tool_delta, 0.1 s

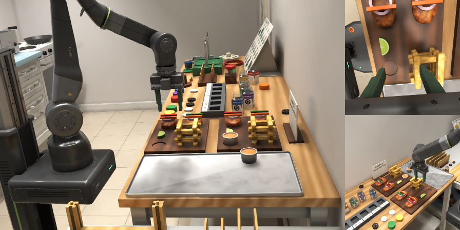R -50 441 1298, 0 100 0, 99 0 -15, 62. Base. Camera 580, -3 34 94, 100 9 0

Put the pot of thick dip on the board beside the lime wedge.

R472547486500499500500 B500500500
